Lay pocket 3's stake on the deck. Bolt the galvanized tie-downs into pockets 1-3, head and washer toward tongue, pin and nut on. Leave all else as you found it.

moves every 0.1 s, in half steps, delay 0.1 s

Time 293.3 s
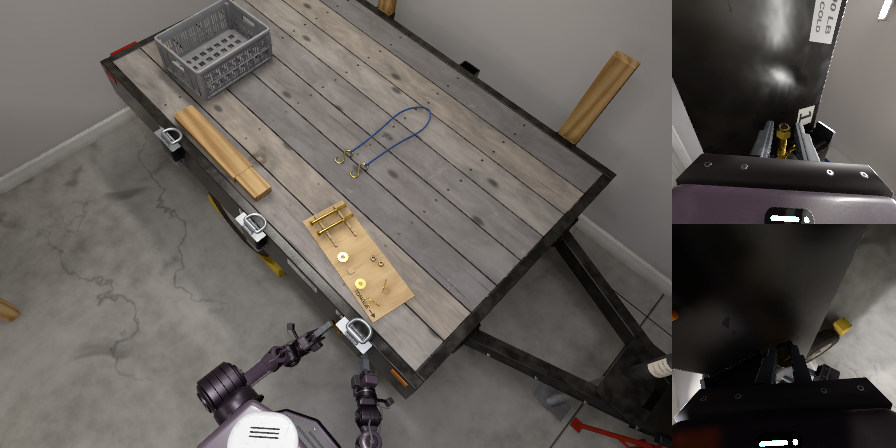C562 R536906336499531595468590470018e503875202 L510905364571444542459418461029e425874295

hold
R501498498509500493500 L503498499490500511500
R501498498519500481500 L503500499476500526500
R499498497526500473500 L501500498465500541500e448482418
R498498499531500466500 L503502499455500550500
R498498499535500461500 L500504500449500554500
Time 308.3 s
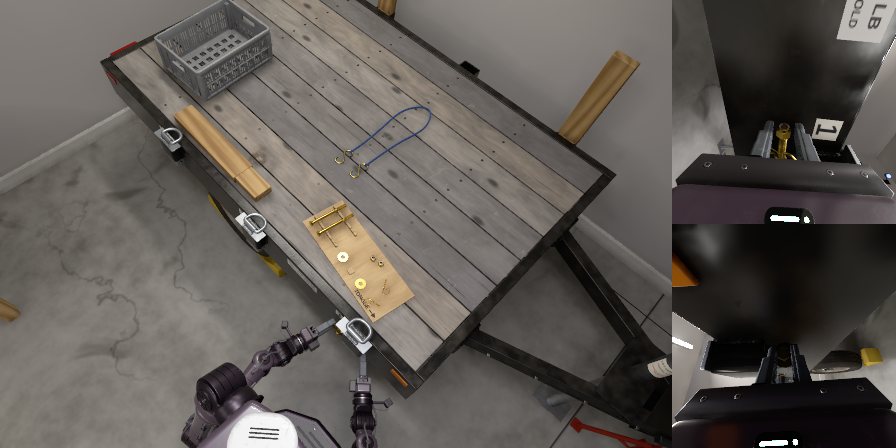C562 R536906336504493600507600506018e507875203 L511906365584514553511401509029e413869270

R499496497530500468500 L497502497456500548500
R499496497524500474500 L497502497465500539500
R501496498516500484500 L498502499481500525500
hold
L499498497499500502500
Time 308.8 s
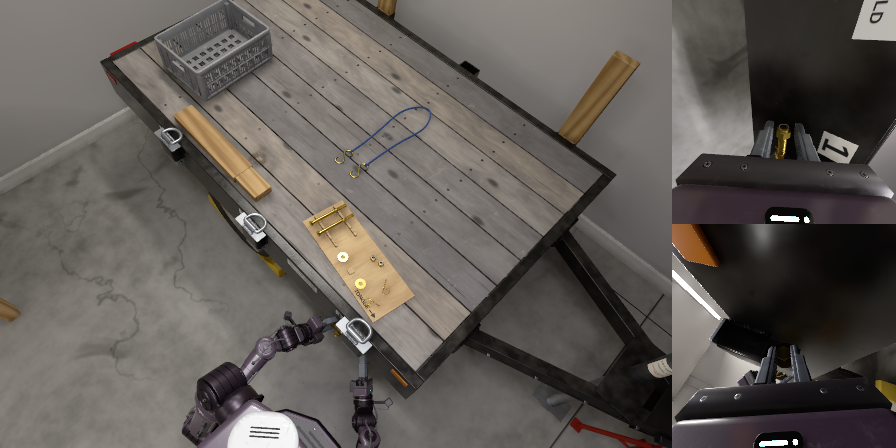C562 R536905336499471596530591528018e517876209 L511907365571556542543418538029e413870275

hold
hold
R500498500 L501500498500500500471
hold
hold
hold
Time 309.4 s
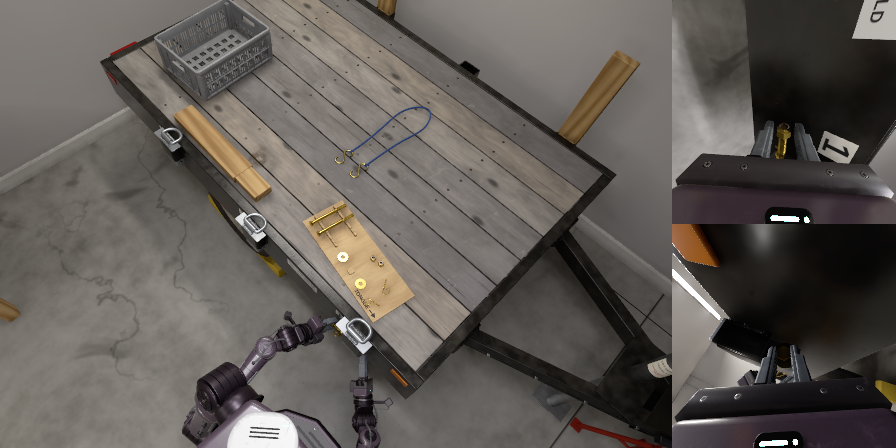C562 R536905336499471596530591528018e517875209 L511907364571557542543418539029e413870275

hold
hold
L499498497501500498500
R499498497493500508500 L501498498510500489500
R501498498483500517500 L503496499524500474500
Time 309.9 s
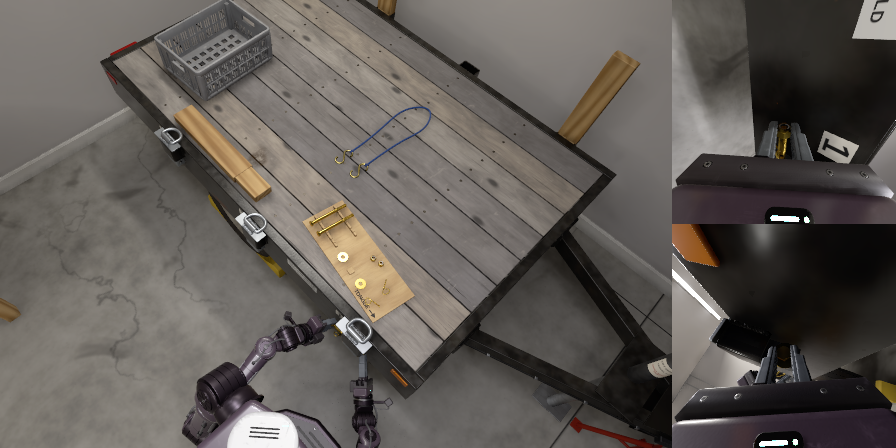C562 R536905336499471596530591528018e517875209 L510907364571556542542418538018e413870275

R498498499475500529500 L503496499537502460500
R498500499470500538500 L502494501547500451500
R498500499467502539500 L501494498551500446500
R500498500467502539500 L501494498551500446500
R500500500467500541500e479496493 L501494498551500446500
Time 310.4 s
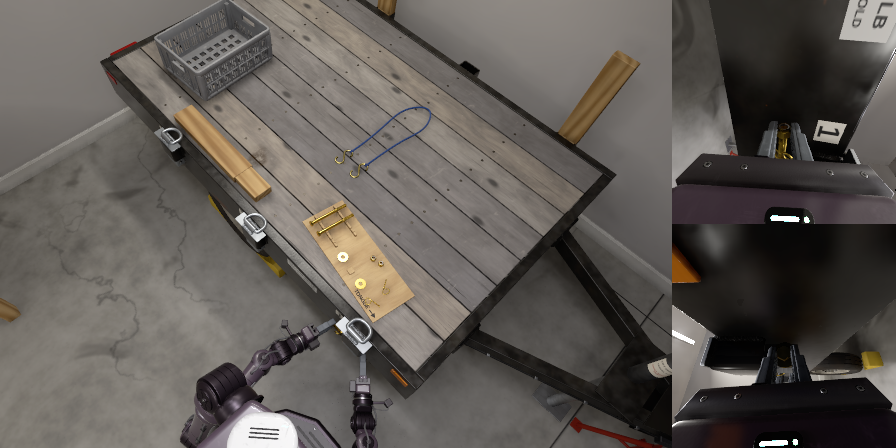C562 R536906336504498600504600502018e506875203 L511906365584507554506400504018e413869270

R501500498467500541500 L501494496549502445500
R501500498471500534500 L499494496544502454500
R500500500478500526500 L499494497534500463500
R500498500488500517500 L498496499520500479500
L498496499506502494500
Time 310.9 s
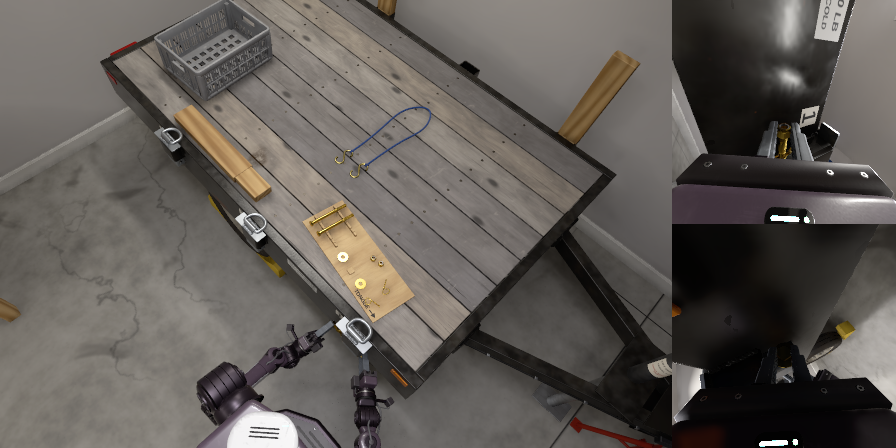C562 R536906336500529596471591472018e502874203 L511905364573447544461416463018e425874293

hold
R501498498
L499498497501502498511
hold
hold
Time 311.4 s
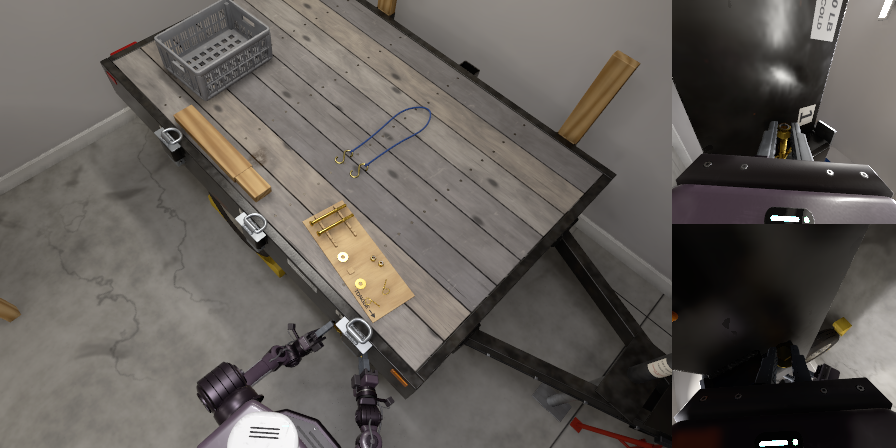C562 R536906336499531595468590470018e502874203 L511905364571444542459418460018e426874295

hold
L501498498499500502500
R499498497509500493500 L503498499490500511500
R499498497519500483500 L503500499476500526500
R499498497526500473500 L501500498463500540500
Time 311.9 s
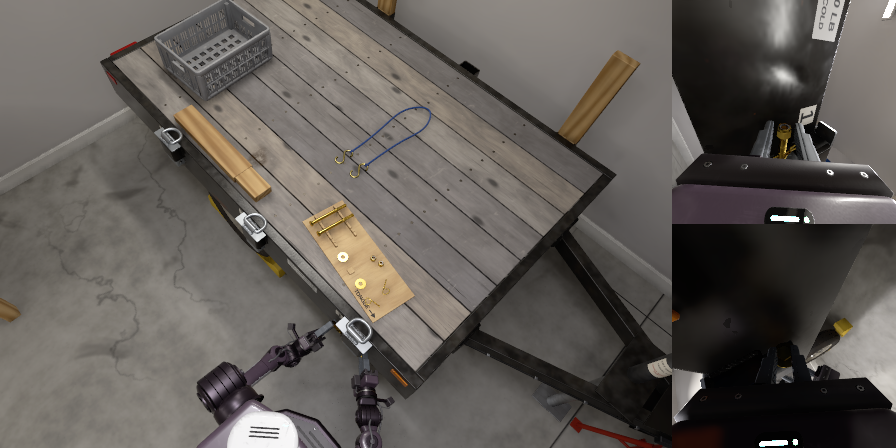C562 R536906336499529596471592472018e502874203 L511905364573448543461415463029e424874293

R500496500533500465500 L501502498455500550500e456476402
R500496500537500462500 L499504497451500555500
R500496500537500460500 L499504502449500556500
R500496500537500460500 L500504500449500556500
R500496500535500461500 L499504497451500555500
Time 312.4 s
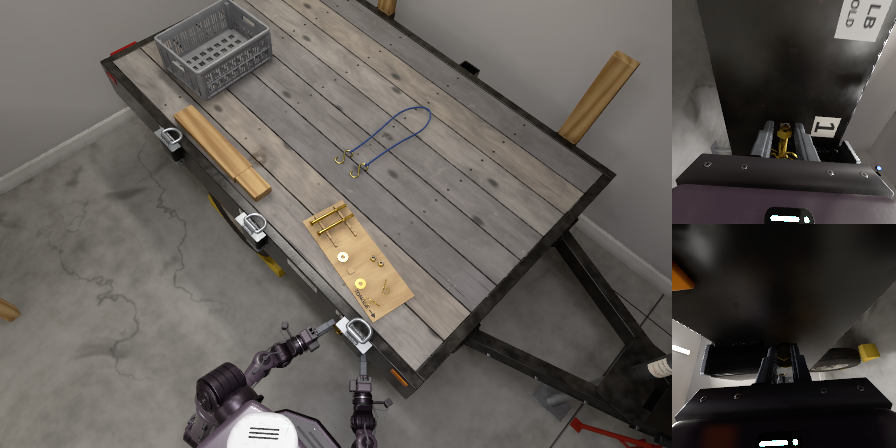C562 R536905336504497600503600503018e507875203 L511906364584507553506400504029e414869270

R499496497531500466500 L499502497456500548500
R499496497526500475500 L499502497465498539500
R501496498515500486500 L497502497481500523500
L499500497493500508500
R499496497501500498500
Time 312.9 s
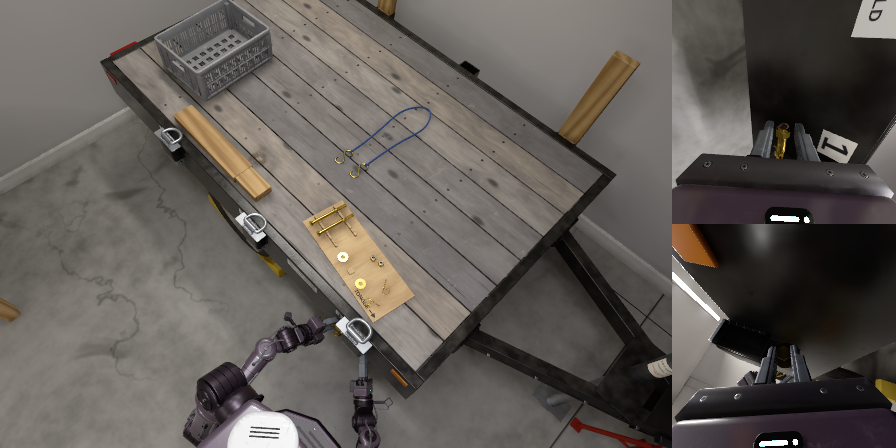C562 R536905336499471596530591528018e517875209 L511906364571556542542417538029e414869274

hold
hold
R500498500 L498500499500500500471
hold
hold
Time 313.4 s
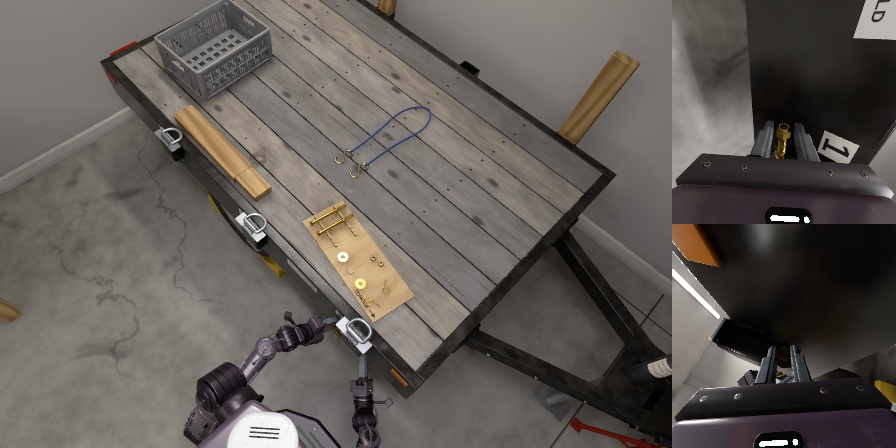C562 R536905336499471596531591528018e517875209 L511907364571557542542418539029e414870274

L501498498
hold
hold
R499498497501500503500
R499498497495500509500 L501498498510500489500
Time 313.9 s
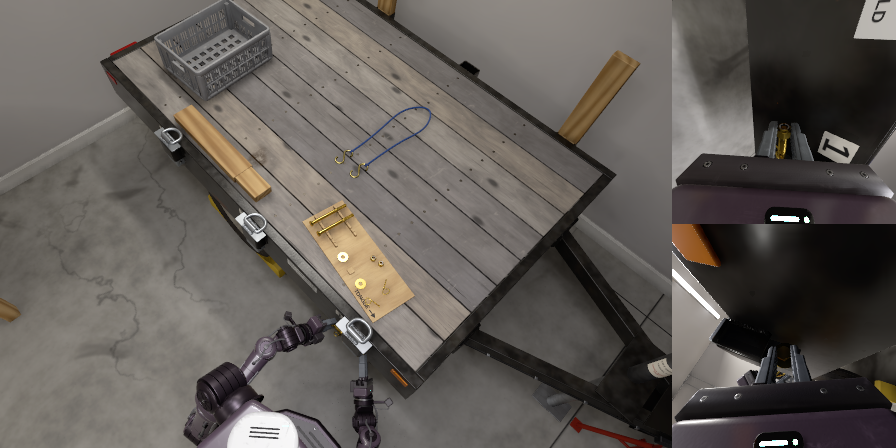C562 R536905336499471596530591528018e517875209 L511907364571557542542418539018e414870274

R498498499485500518500 L503496499524500474500
R498498499475500529500 L503496499537500460500
R498500499468500538500 L503494499547502451500
R498500499467500539500 L501494498551500446500
R500500500467500541500 L501494498551500444500
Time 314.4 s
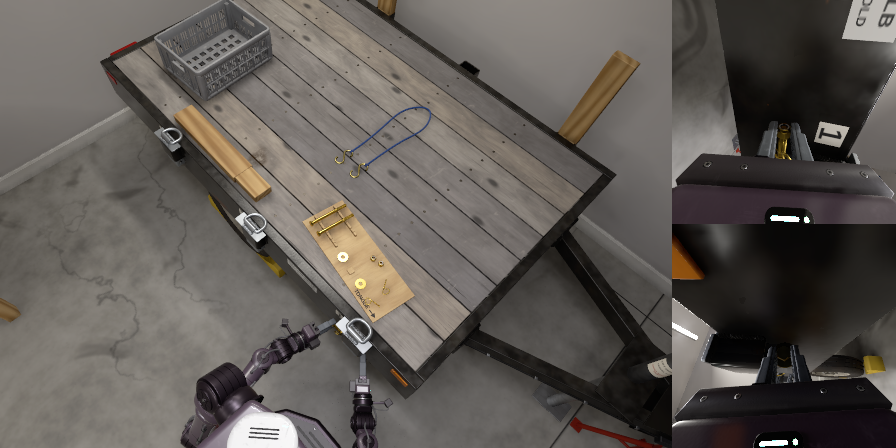C562 R536906336503495600507600505018e508875204 L511906365584515553511401510018e413868269

R500500500467500541500 L501492496551502446500
R501500498467502539500 L501494496550502448500
R499500497471502534500 L499494496544502454500
R498498499479500529500e504502508 L497494497534500463500
R500498500488500517500 L498496499521500478500
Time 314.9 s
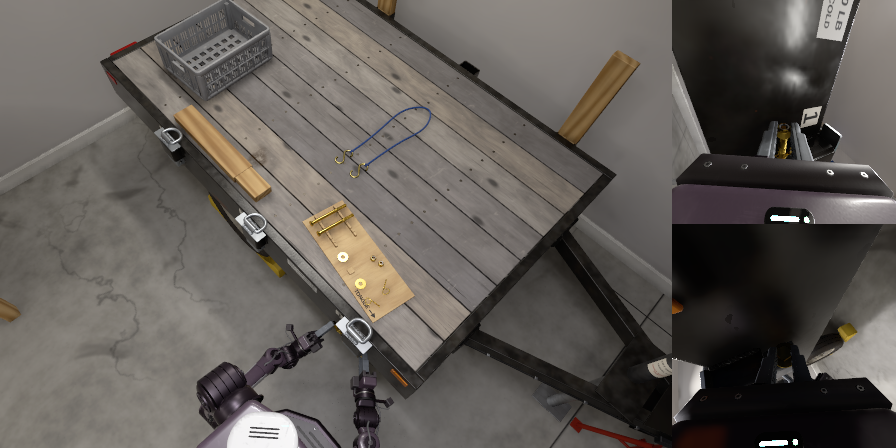C562 R536906336501528596473592474018e501874203 L511905364575451545464413466018e422874288

hold
L499496497
hold
R501498498502500501500
L501498498500502500511
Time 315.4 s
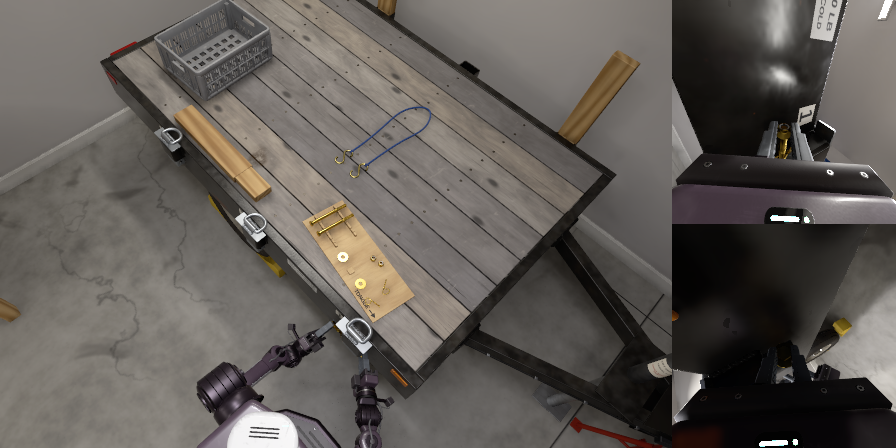C562 R536906336499531595468590470018e502874203 L511905364571444542459418460018e426875295

hold
hold
hold
hold
R499498497509500493500 L501498498490500511500
R499498497519500481500 L503500499476500526500
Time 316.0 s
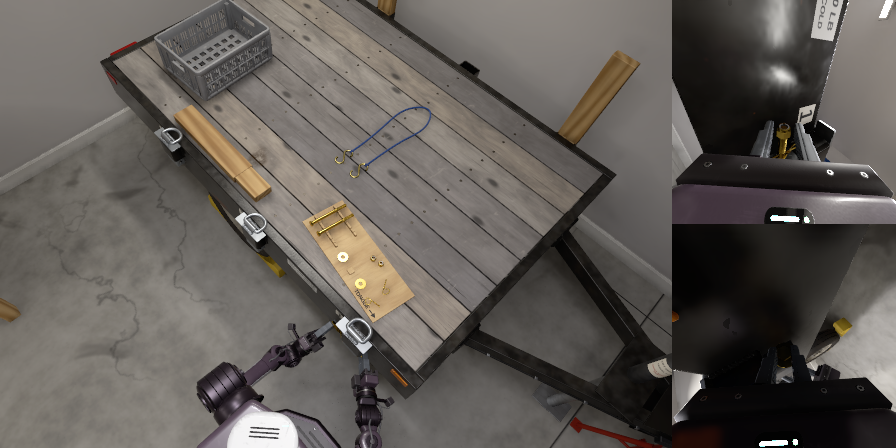C562 R536906336499531595468590470018e502874203 L511905364572444542459418461029e426874295

R501498498527500471500 L501500498463500538500
R500496500531500464500 L500502500455500550500e458476403
R500496500534500463500 L498504499451500555500
R500496500537500462500 L500504500449500556500
R500496500537500460500 L500504500449500556500
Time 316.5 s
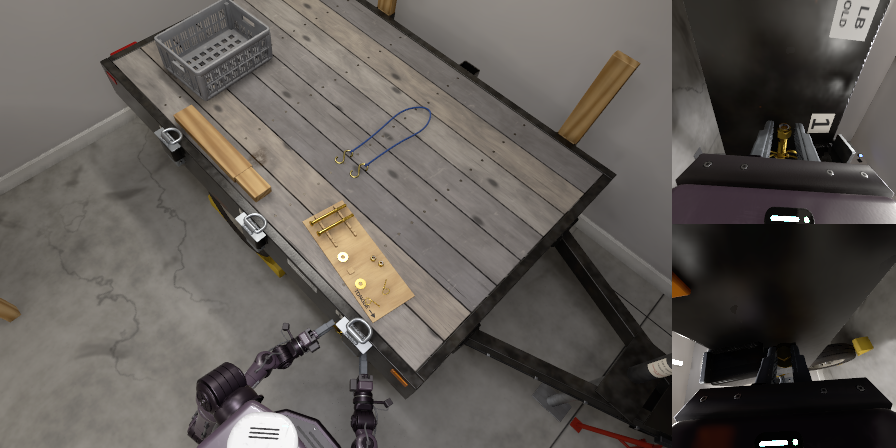C562 R536906336504505600495600495018e504875202 L511905364584492553495400494029e416870272

R498496499537500462500 L499504497451500555500
R499496497531500466500 L499504497458498549500
R499496497524500474500 L499502497465498539500
R501498498514500484500 L497500497479500524500
hold
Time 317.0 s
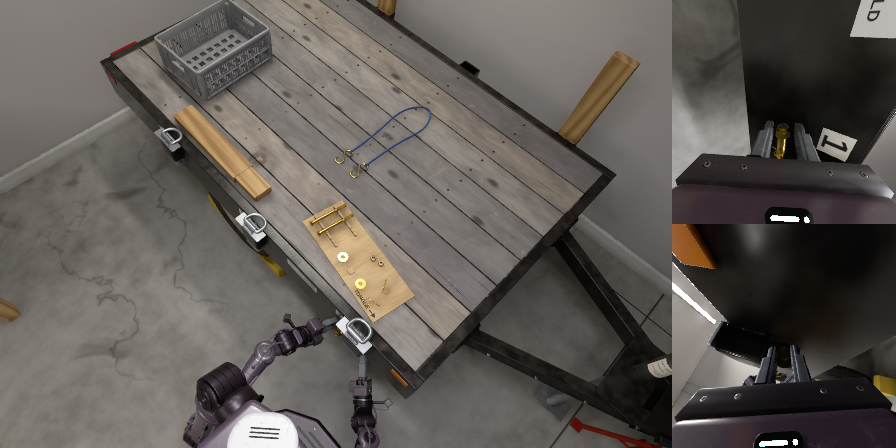C562 R536905336501473596528593526018e516875209 L511906364573552544539415536029e414869272

L499500497
hold
hold
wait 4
L500498500500500500471
hold
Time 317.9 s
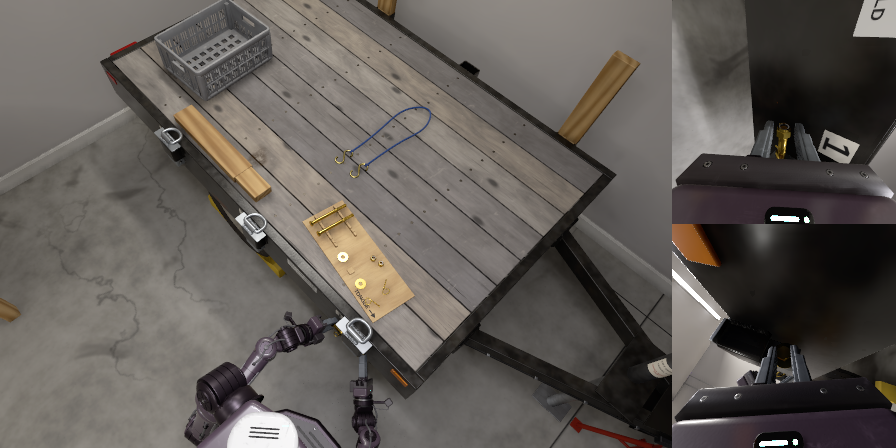C562 R536905336500471596530591528018e517875209 L511907364571557542542418538029e415870273

hold
hold
hold
hold
R499498497497500503500 L501498498504500495500
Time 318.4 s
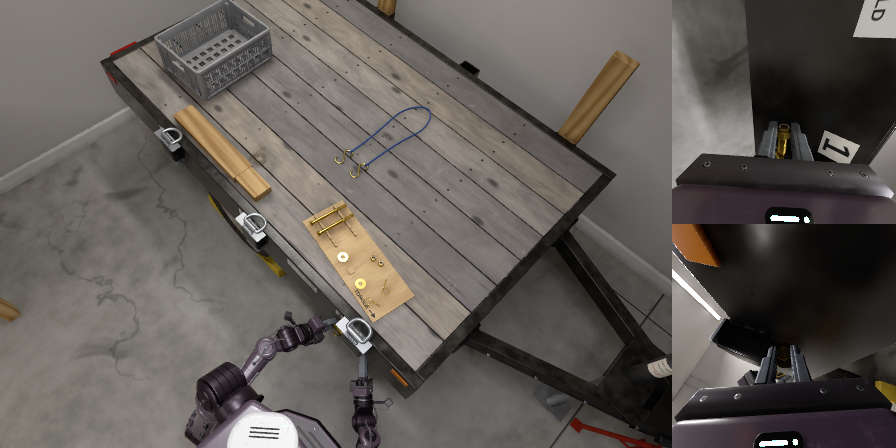C562 R536905336500471596530591528018e517875209 L511907364571557542543418539018e415870274

R499498497489500513500 L501496498517500481500
R499500497479498524500 L501496498531500466500
R499500497472500533500 L503494499541500455500
R498500499468500538500 L503494499547502449500
R500500500467500541500 L501494498551500446500
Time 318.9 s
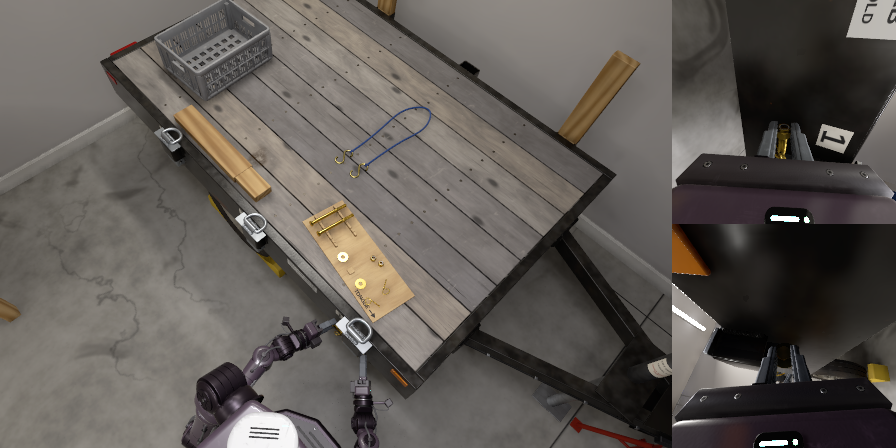C562 R536905336503487599515598512018e510875204 L511906364581528551521404519018e414868268

R500500500467500541500 L501494498551500444500
R501500498467502541500 L501494496551502446500
R499500497468502538500 L499494497547502451500
R498500499474500531500 L499494497538500458500
R500500500484500522500 L498496499527500471500
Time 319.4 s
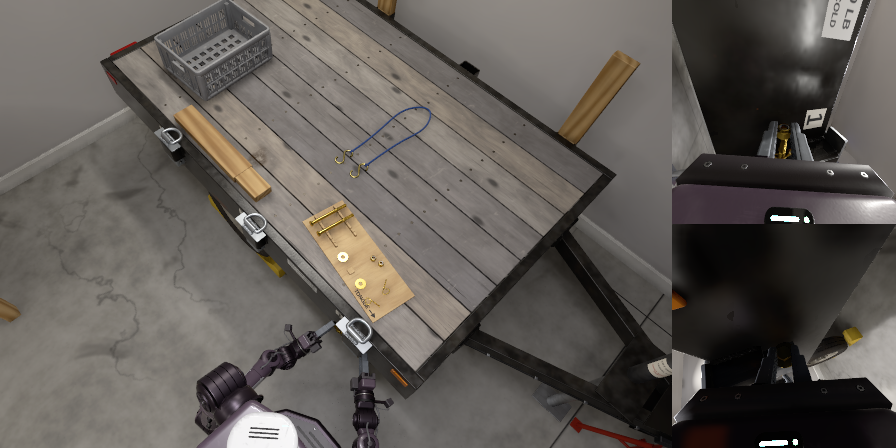C562 R536906336502523597478595478018e501874202 L511905364578460548470409472018e421873285

R501500498494500511500 L499496497513502486500
R501500498499500504500
hold
hold
L499498497500502500511
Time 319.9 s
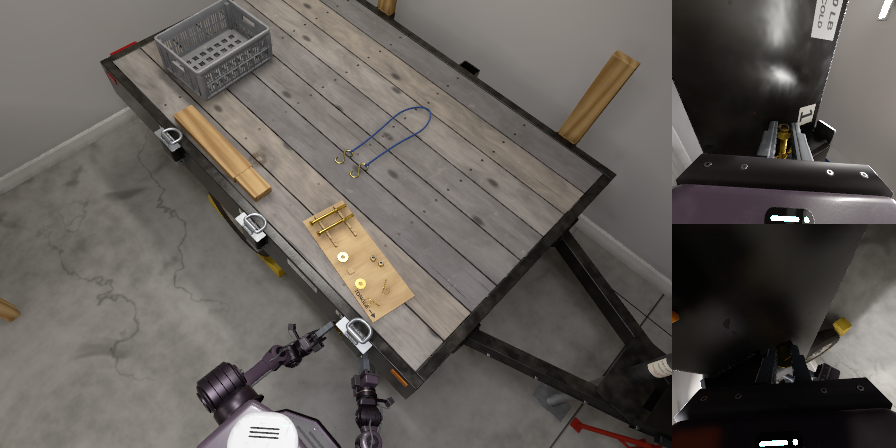C562 R536906336499531595468590470018e501874204 L511905364571444542458418461018e426874295

hold
hold
hold
hold
hold
R501500498503500497500 L500498500496500505500
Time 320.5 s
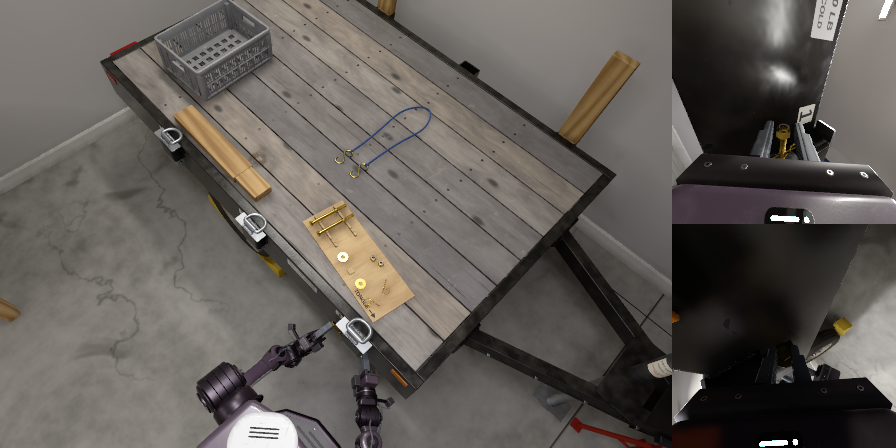C562 R536906336499531595468590470018e501874204 L511905364571444542458418461029e426874295

R501498498513500488500 L502498501483500517500
R499498497523500476500 L503500497470500532500
R498498499530500468500 L503502497459500545500e460482397
R498498499534500463500 L500504500452500553500
R498498499535500461500 L497504501451500557500
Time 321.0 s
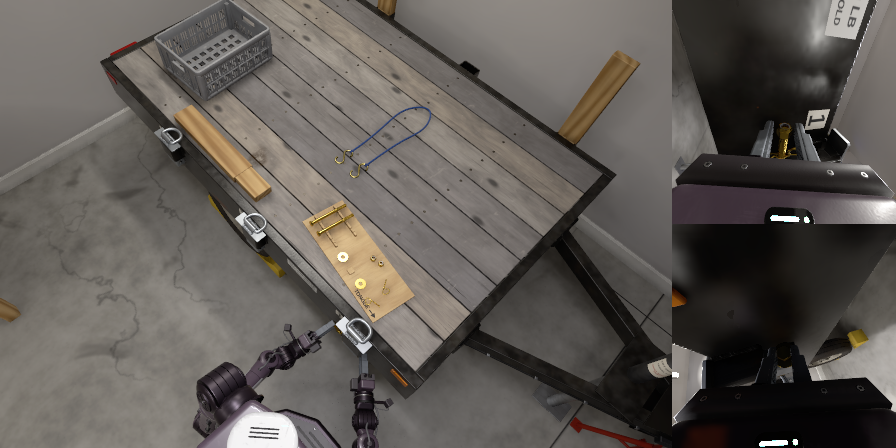C562 R536906336503511599487599489018e502874202 L512905364583478552484402485029e419872279

R500498500535500459500 L500504500451500557500
R500498500535500459500 L501504498449500554500
R498498499534500463500 L499504497452498553500
R498498499527500471500 L497502497461500546500
R500498500518500479500 L497502497472500531500
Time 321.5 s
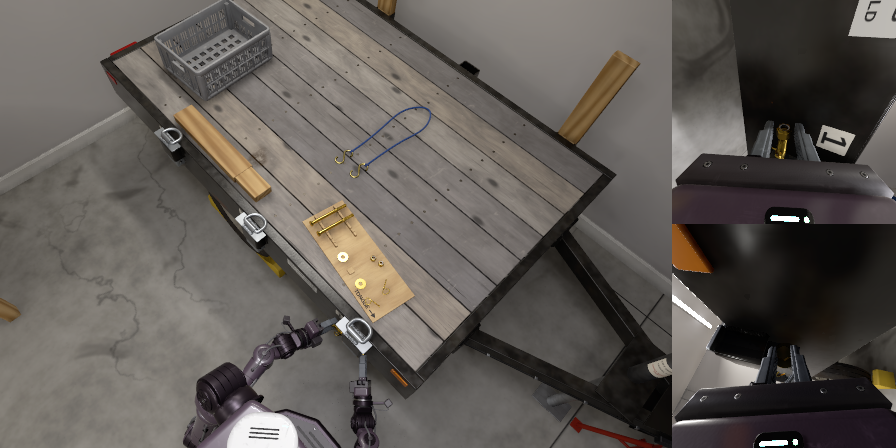C562 R536905336501476597524594523018e512876207 L511906364576545547534411531029e415868269

L496502499487500514500
L498500499496500505500
R499498497500500500500
hold
L501498498500500500471
hold
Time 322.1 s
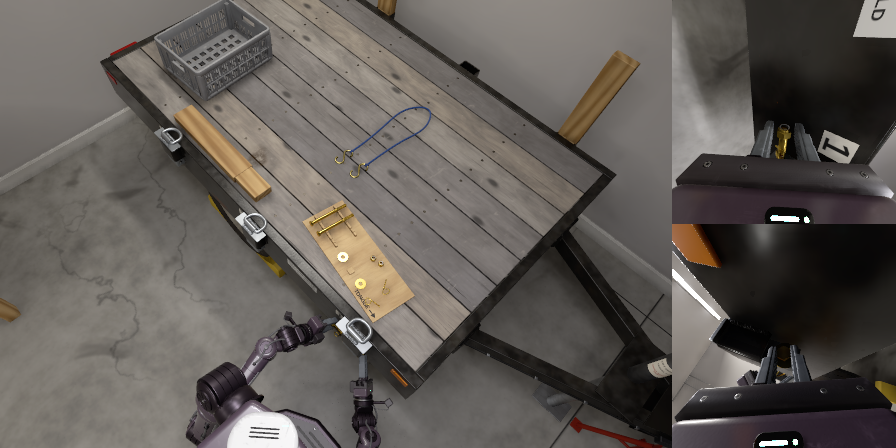C562 R536905336500471596530591528018e516875210 L511907364571557542543418539029e416870273

hold
hold
hold
hold
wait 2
R498498499497500503500 L501498498506500494500
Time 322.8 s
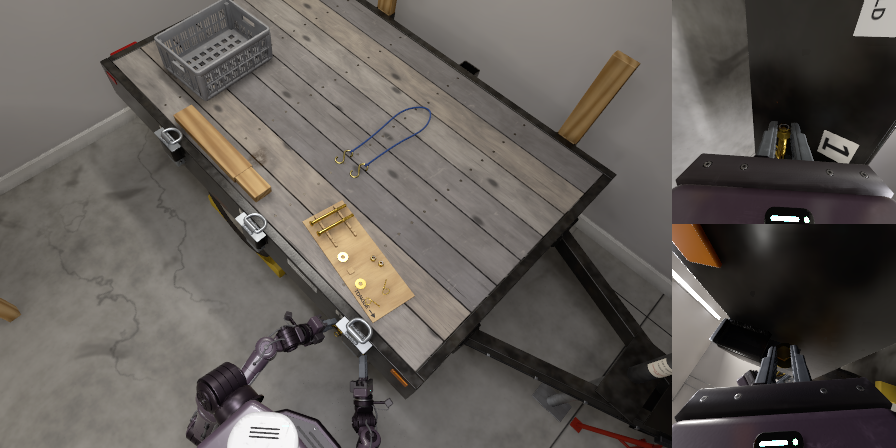C562 R536905336500471596530591528018e516875210 L511906364571557542543418539018e416870273

R498498499489498513500 L503498499517500481500
R498500499479498524500 L503498499530502468500
R498500499471500534500 L503496499541500455500
R498500499467500539500 L503496499548500447500
R500500500467500539500e464496483 L503494499551500446500
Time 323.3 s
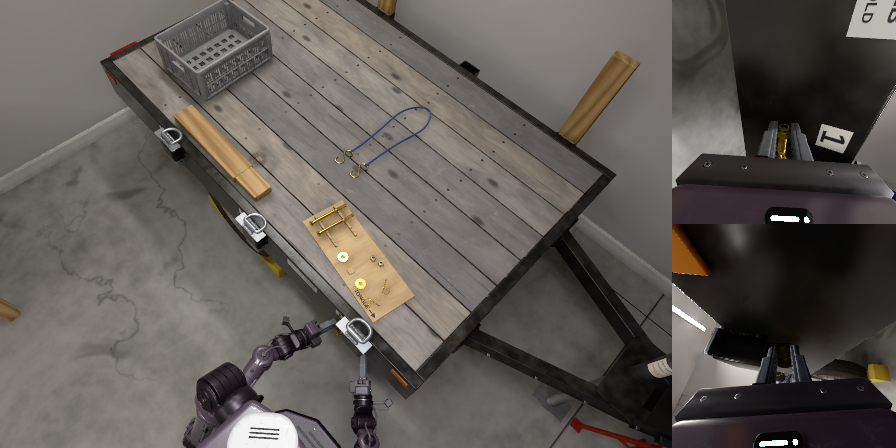C562 R536905336503487599515598512018e509875205 L511906364581529551521404519018e415868268

R500500500467500541500 L501494498551500446500
R501500498467502541500 L501494496551500446500
R499500497468502538500 L501494496547500449500
R498500499474500531500 L499494497540500457500
R498500499484500522500 L496494499529500470500
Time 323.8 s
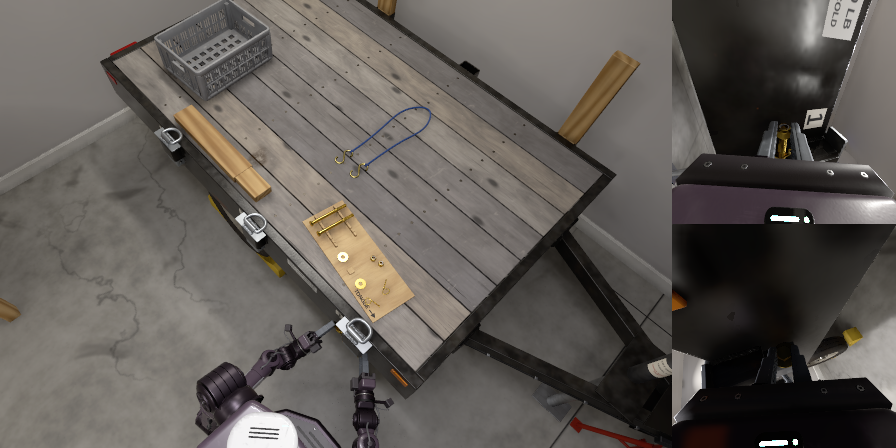C562 R536906336502523597478595478018e501874203 L511905364578460548470409472018e422874284

R499500497494500511500
L499498497503500497500
hold
hold
L501498498500500500511
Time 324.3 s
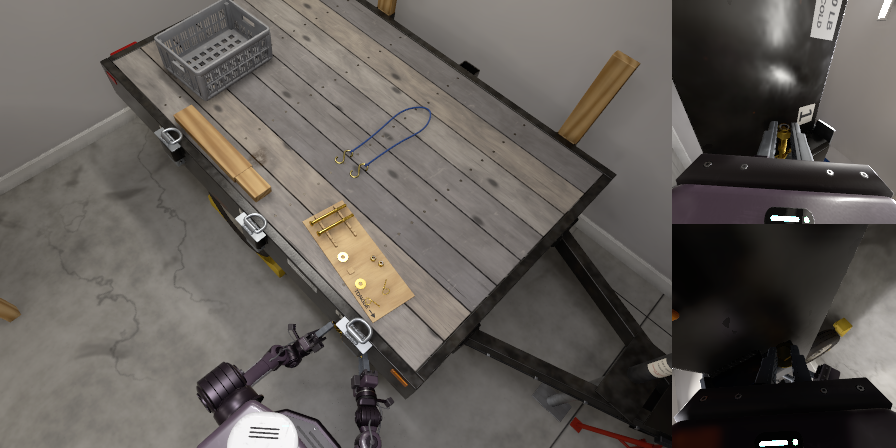C562 R536906336499530595469590471018e500874204 L511905364571444542458418460018e426875295

hold
hold
hold
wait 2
R501498498503500497500 L500498500496500505500
R501498498511500487500 L503500499483500519500
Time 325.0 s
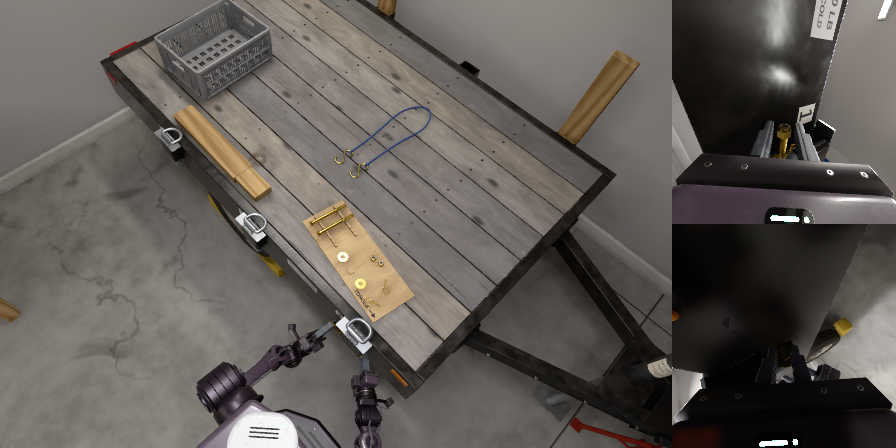C562 R536906336499530595468590471018e500874204 L511905364571444542458418461029e426875295

R500498500521500478500 L503502499469500534500
R500498500530500468500 L501502498459500545500e462480398
R500498500534498463500 L500502500453500551500
R500498500535498461500 L500504500449500554500
R500498500537500460500 L500504500449500556500
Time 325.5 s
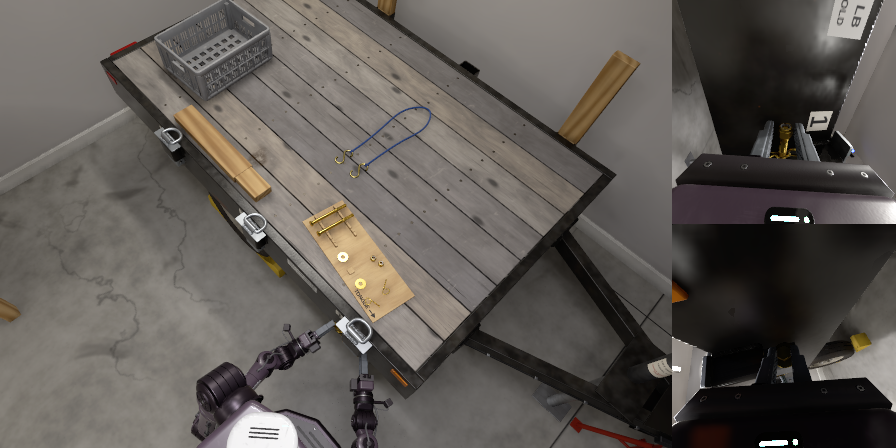C562 R536906336503508600491599492018e503874202 L512905364584485553489401490029e418871273

R500498500537500460500 L498504499451500557500
R498496499531500464500 L499504497454500554500
R498498499525500471500 L499502497460500543500
R499498497520500479500 L497502497472500531500
R501498498510500489500 L497502497488500517500
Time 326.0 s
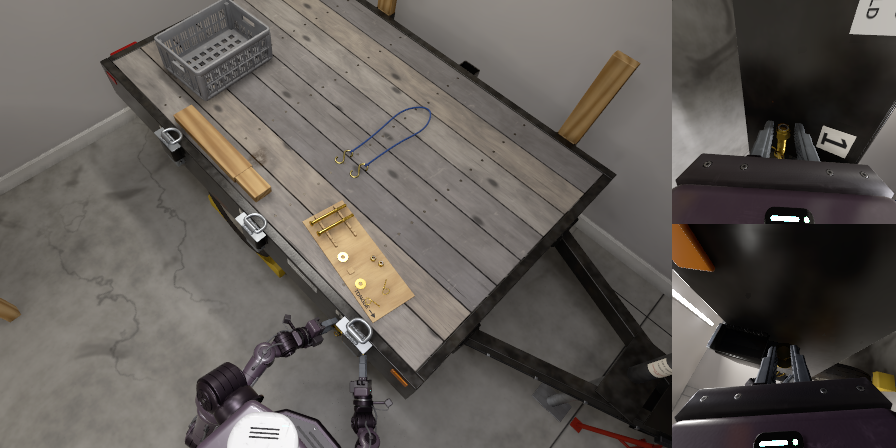C562 R536905336501475597526594524018e514875208 L511906364575549545536413534029e416869270

L499500497496500505500
hold
hold
L500498500500500500471
hold
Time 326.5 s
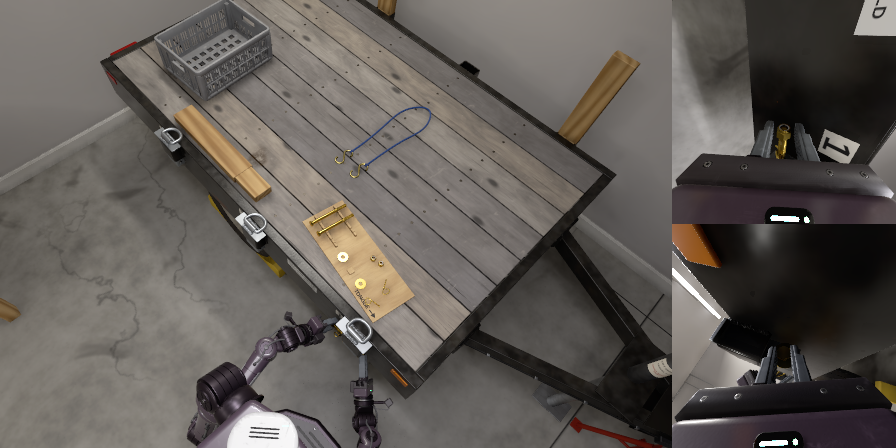C562 R536905336499471596531591528018e517875210 L511907364571557542543418539029e417870272

hold
hold
hold
hold
R499498497497500503500 L501498498504500495500
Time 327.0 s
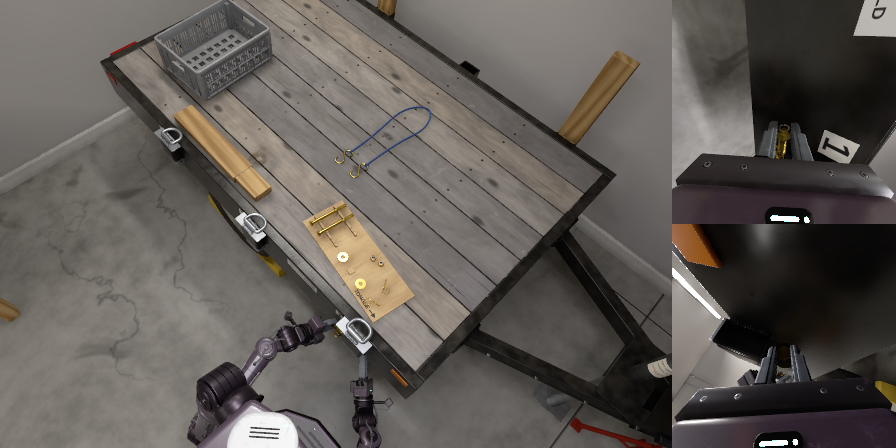C562 R536905336499471596531591528018e517875210 L511907364571557542543418539018e417870272

R499498497492500510500 L501498498513500486500
R499498497485500518500 L501496498523500476500
R498498499479500524500 L501496498530500468500
R498500499477500528500 L501496498537500462500
R500500500477500530500 L501496498537500460500
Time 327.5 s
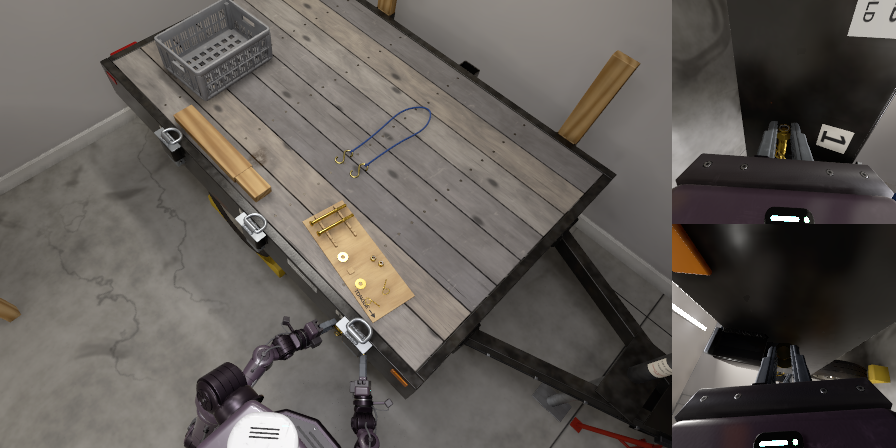C562 R536905336502486599516598514018e511875206 L511906364581532550524405521018e416868268

R500500500475500529500 L501496498537500460500
R499500497475502529500 L501494498537500460500
R499500497477502530500e479498493 L501494496537500460500
R498500499477500530500 L501494496537502460500
R498500499477500530500 L501496496537502460500
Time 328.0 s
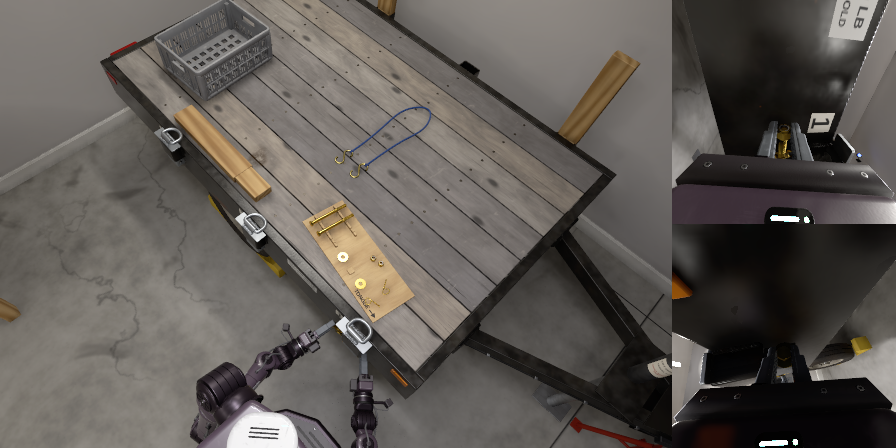C562 R536906336504512599489599488018e502874202 L511905364582479553485402485018e419871273

R498500499474500531500 L501496496537500460500
R498500499477500528500 L501496498534500463500
R498500499483498524500 L499496497528502469500
R498500499488498517500 L499496497520500479500
R500500500492500510500 L499496497512500489500
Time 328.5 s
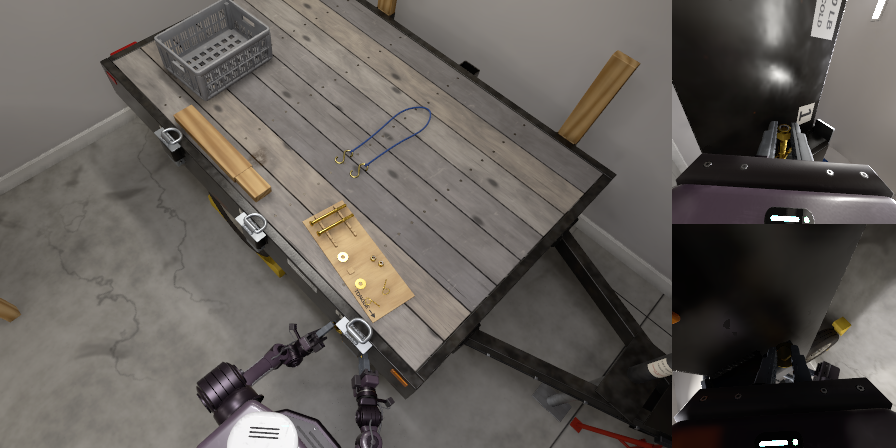C562 R536906336498533595466589469019e500874204 L511905364569439540455421458018e428875298

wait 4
R498498499
hold
hold
R498498499499500504511
hold
hold
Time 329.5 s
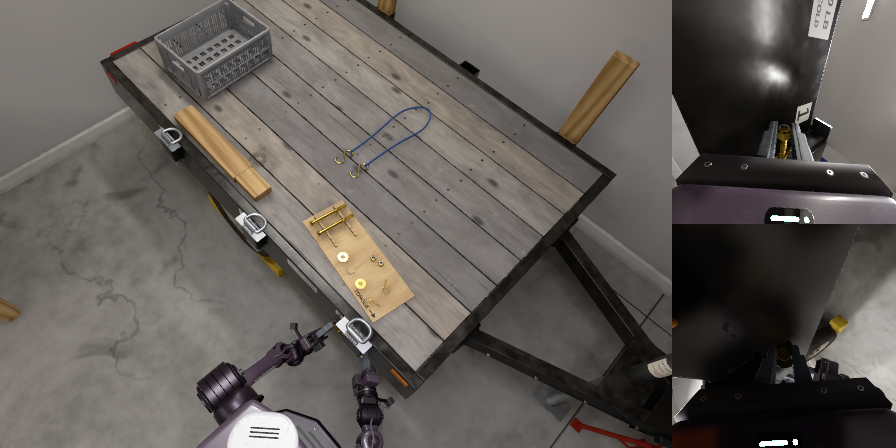C562 R536906336497534594464587467019e500874205 L511904364568437538453424456018e430874301

hold
R499498496
R500494489
R501492479 L498498499
R502488469 L497498501
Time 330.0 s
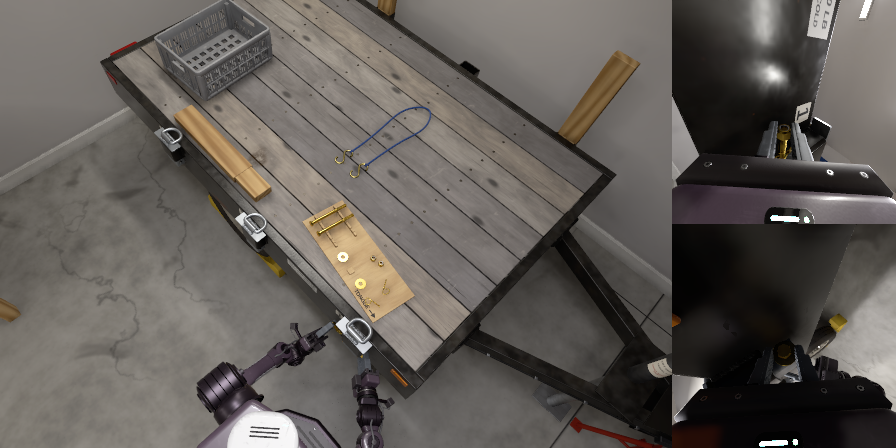C562 R536905334497535594463587466030e500874203 L511904364567436537452424455018e430874302

R502486465 L495498502
R500488470 L495498502
R500492481
L497498501
hold
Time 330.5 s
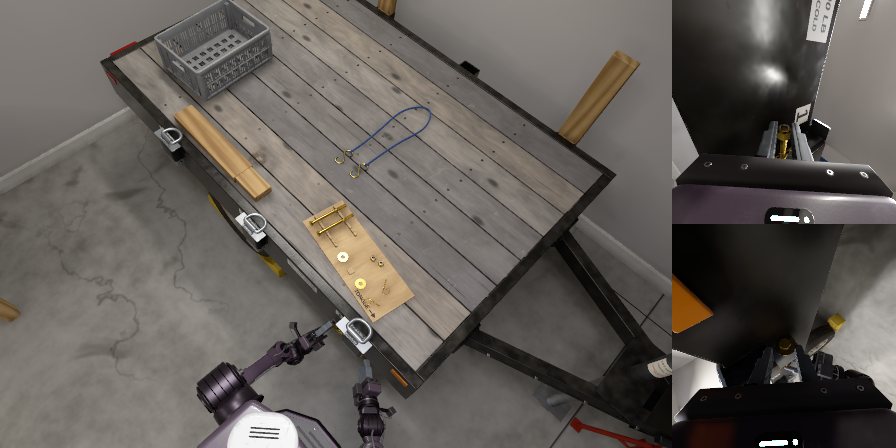C562 R536903328497535594463587466030e498873198 L510904365567436537452424455018e430874302

hold
R499498497500500500505 L501498498500500500512
hold
hold
hold
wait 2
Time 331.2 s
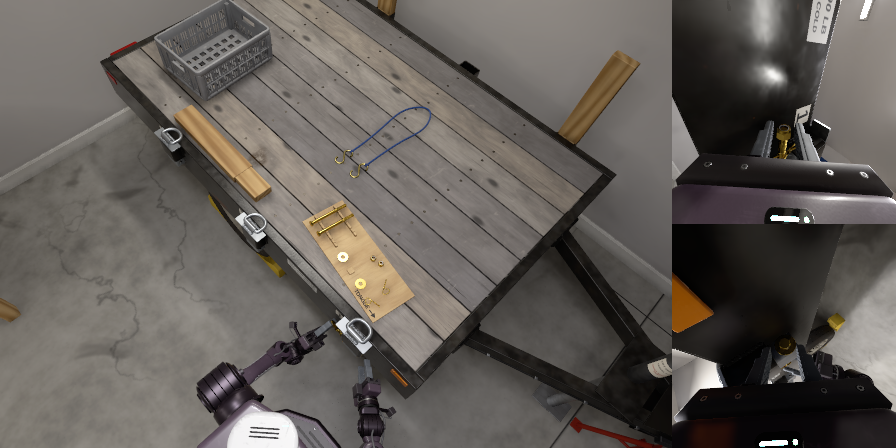C562 R536903328497535594463586466035e498873198 L510904365567436537452424455030e430874302

L499498497
R504492495 L493504495
R510484489500504500500 L484512490
R523466476498510499500 L476524483501498503500
R533448465498512499500 L468532476502498505500
R545430456498516499500 L480528478508496513500
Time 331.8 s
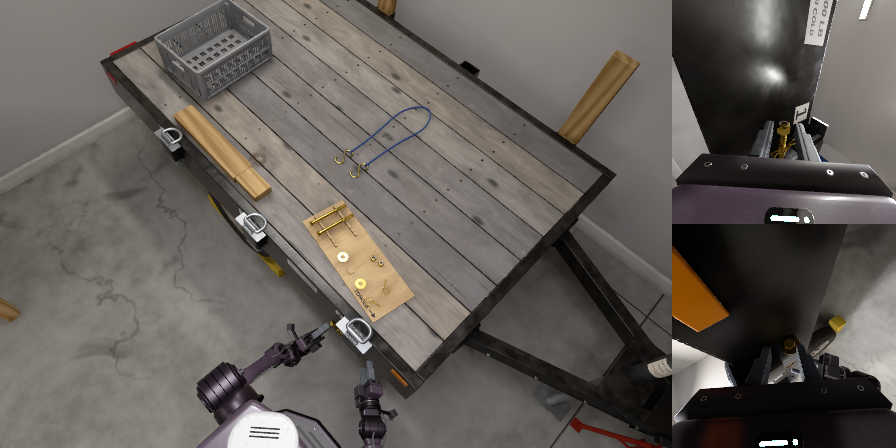C562 R539899325500536593462586467035e497873196 L507908363567436538453424455030e429874303

R554418447496522499500 L500520483516490527500
R561410441496524499500 L509518480522486540500
R565408440496524499500 L510518478526482547500
R574414445497528501500 L504518476528482552500
R587422452498534506500 L495516473531482557500
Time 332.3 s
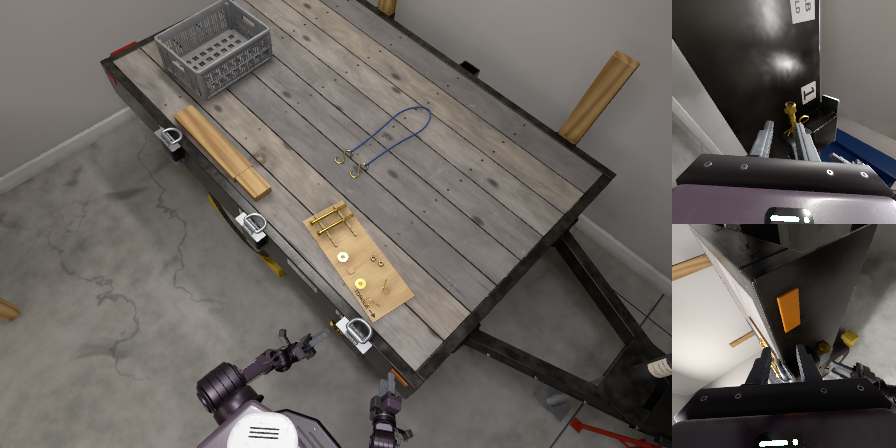C562 R554876311519539590457586472035e493871191 L506914357580452536481423439030e420873297

R600434461500538511500 L484514473531482557500
R613448467502544518500 L476514477532482555500
R621460474503550522500e539516564 L473510480533482556500e432462466
R625470482506554525500e555512561 L470504483531484557500
R625480486509554529500e575510553 L471498492528486559500
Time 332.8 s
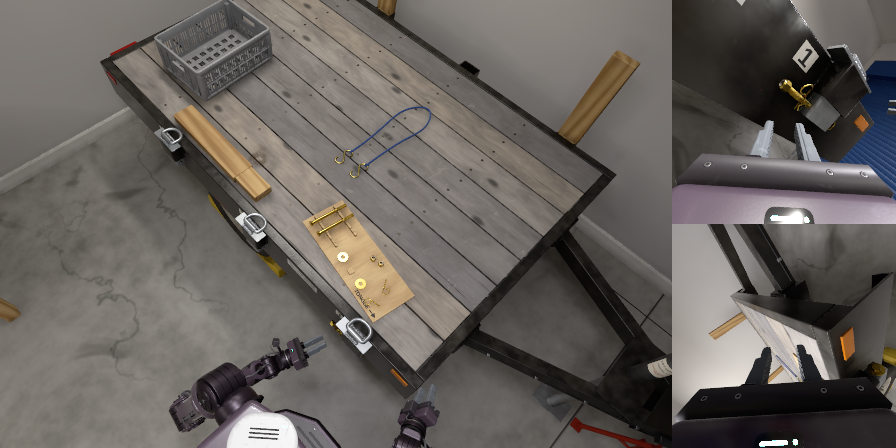C562 R583860301547544577438578493035e500874203 L502918351590488542531450419030e400865284

R622490491512554532500e597506542 L476494502528486559500
R616496496515554535500e608498536 L484488516528488560500
R611502498519554536500 L493482527524490559500
R602506504521552537500 L499480534520492553500
R593510507521550537500 L503480533514494545500
